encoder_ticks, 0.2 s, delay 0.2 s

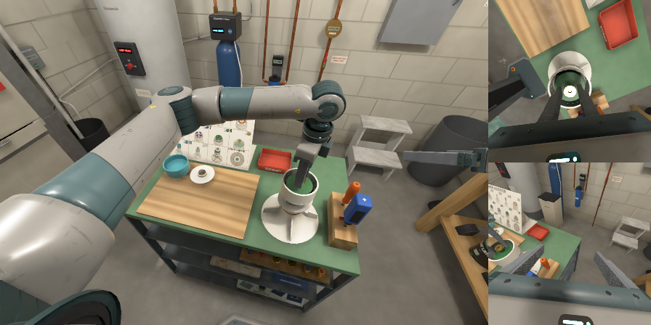R joints 29 51 3 125 -112 88 16, 611 -363 345, 69 36 -63, 37 -92 -11, 128. L joints 84 9 -82 96 -95 97 159, 554 -58 230, 0 0 -100, 95 -31 0, 38. Torso joints 813. Base. Camera 134 17 699, 68 17 -72, 24 -97 0
2375,2626,2084,3473,771,3046,2225,128,3006,2153,1114,3146,966,3157,3853,38,813,0,0,2048

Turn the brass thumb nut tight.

2375,2626,2084,3473,771,3046,2225,128,3007,2152,1114,3144,967,3158,3855,0,813,0,0,2048
